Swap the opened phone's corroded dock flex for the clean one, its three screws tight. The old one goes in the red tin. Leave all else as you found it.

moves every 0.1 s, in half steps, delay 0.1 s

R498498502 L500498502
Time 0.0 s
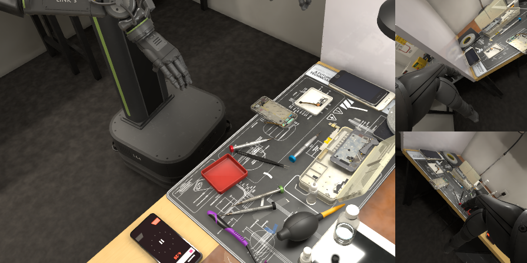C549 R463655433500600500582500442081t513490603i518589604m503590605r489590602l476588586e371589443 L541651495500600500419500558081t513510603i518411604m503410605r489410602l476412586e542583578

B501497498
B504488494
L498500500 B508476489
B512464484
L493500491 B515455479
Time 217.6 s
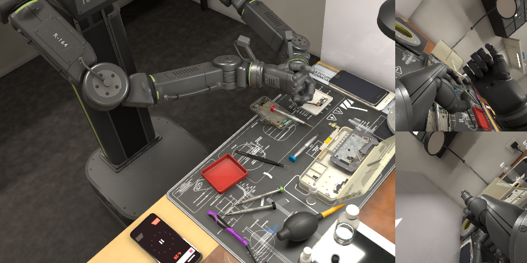C549 R546651427594494534534497406000t546584565i519539547m504538544r490535539l475537543e430639410 L531670421431500427427501569012t514478591i514443592m505464562r491466556l482467550e501652526

Rl500500499
L496498500502502500500
hold
hold
Rl500500499
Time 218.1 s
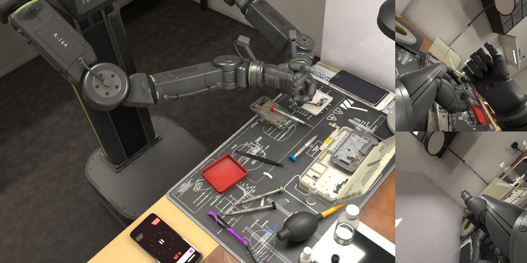C549 R546651427594494534534497406000t546584565i519539547m504538544r490535539l475537542e430639410 L531669421428500430430500572012t514478591i514443592m505464562r491466556l482467550e503651525

hold
Lt500495500i501506500
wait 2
Li500506500
Lt500499500i500506500
Lt500499500
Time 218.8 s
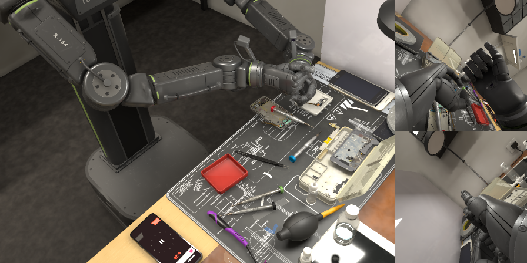C549 R546651427594494534534497406000t546584565i519539547m504538544r490535539l475536541e430639410 L531669421428500430430500572003t514473591i515451592m505464562r491466556l482467550e503651525

Lt500498500i501506499
Lt500496500
Lt500496500
Lt500495500
Lt500495500
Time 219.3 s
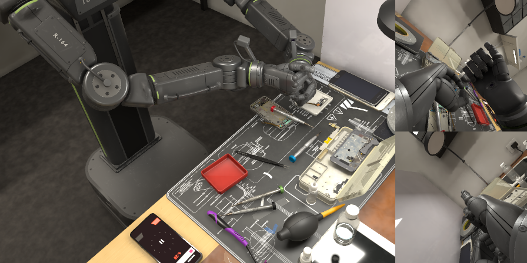C549 R546651427594494534534497406000t546584565i519539547m504538544r490535539l475536541e430639410 L531669421428500430430500572000t514469591i516457592m505464562r491466556l482467550e503651525

Lt500495500
Lt500499499i500502499
Lt501498498i501504498m500500498r500500498l500500499
Lt501498498l501500498
Lm500500497r500500497
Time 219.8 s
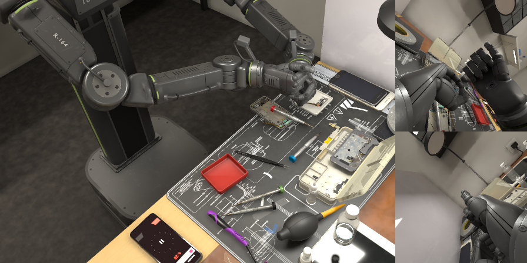C549 R546651427594494534534497406000t546584565i519539547m504538544r490535539l475536541e430639410 L531669421428500430430500572000t514467591i517458592m505464561r491466554l482467549e503651525

Ll501500498
L498500500m500500498r500500498
L498502500500498500500m500500498r500499498l500499499
L496500500500486500500m500499498l500499499
L496500500500472500500
L494498503500462500500i500502498
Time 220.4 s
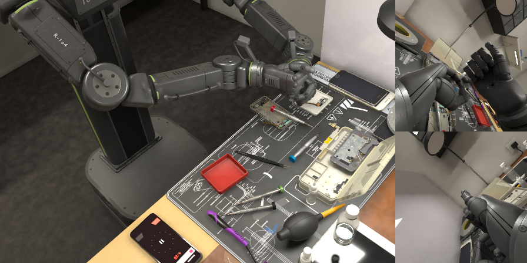C549 R546651427594494534534497406000t546584565i519539547m504538544r490535539l475536541e430639410 L532670421431500427427500569000t515467591i517458592m505463557r492465551l482466547e502651525

L496498502498456498500
L496498502500456498500t500498498
L496498500500456500500
L496498500500456500500i500502499
L496498500498456500500
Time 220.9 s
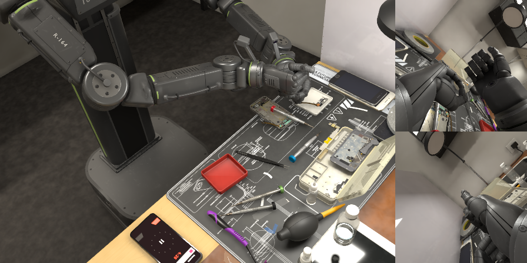C549 R546651427594494534534497406000t546584565i519539547m504538544r490535539l475536541e430639410 L532670421457501410410500543000t514467590i516458591m505463557r492465551l482466546e491656531

L496498502498456500500i500501499
L496498500498456500500
L496498500500456500500
L496498500500456500500
L496498500500456500500
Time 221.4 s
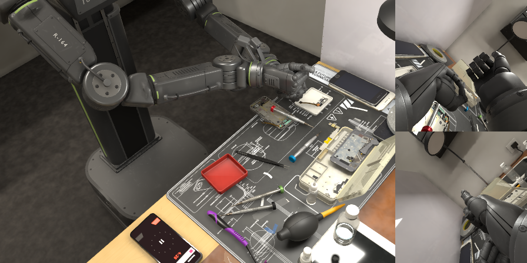C549 R546651427594494534534497406000t546584565i519539547m504538544r490535539l475536541e430639410 L533670421488500401401501512000t514467590i516458591m505463557r492465551l482466546e474663527

L496500500500458500500
L496500500500470500500
R498496500
R498492500 L496494498
R498488502 L498488500
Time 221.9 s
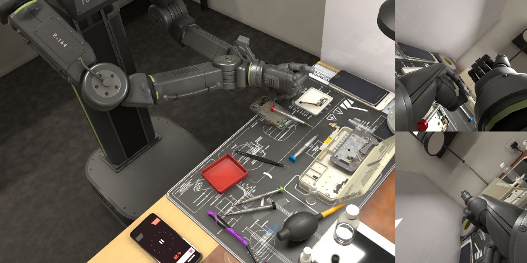C549 R546650426594494534534497406000t546584565i519539547m504538544r490535539l475536541e430639410 L533670421510501401401501490000t514467590i516458591m505463557r492465551l482466546e455665515

L498488500
R498492500
hold
hold
hold
R483476492i500501498m500501498r500501499 L498492500
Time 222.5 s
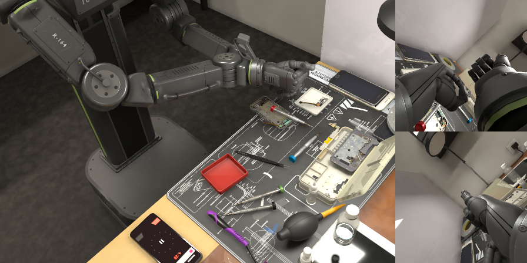C549 R546649427594494534534497406000t546584565i519539547m504538544r490535539l475536541e430639409 L533668421510500401401500490000t514467590i516458591m505463557r492465551l482466546e455665516

R468454482500498500500t502499500i500500504m500500505r500499506l501499504 L498486500t500502500i500497500m500500501r500501501
R442442464500496502500t504498501i499503516m500504519r500502522l501501514e447486428 L496480498t500508501i499490501m500501503r500501502l500500501
R422446451500494502500t508496501i499509525m500510531r500510530l500504519e430482415 L496476498t500512502i498486501m500500504r500501504
R409458440500494502500t507497501i500510523m500513527r500513528l499506517e415480411 L496472496i498488501m500500504l500500501
R402468437500494502500i500507511m500509516r500510514l499507510e406480418 L496468496t500506500r500500502l500500501e519500512
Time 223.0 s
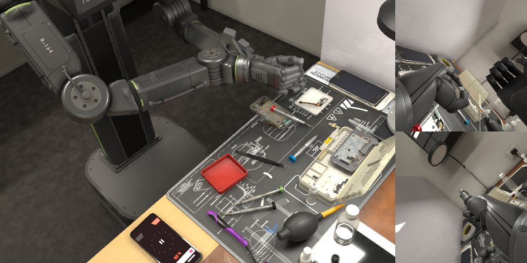C549 R536640420593495536536497407000t551582566i519542565m504541567r490538563l476537556e422637399 L533665420510500401401501490007t514475591i515447592m505463560r492466554l482466547e458665518

R400474437500494500500i500505505m500506506r500506507l500504505e401478425 L496466496r500500501l500500501e519500510
R398478437500492500500m500503503r500502503 L496466496t500500499l500500501e521500510
R398482435500492500500l500501501 L493468495l500500501e528498513
R398486435500492502500m500501501 L493470495i500501500e530498513
R398488435500492502500 L494472497e530496513
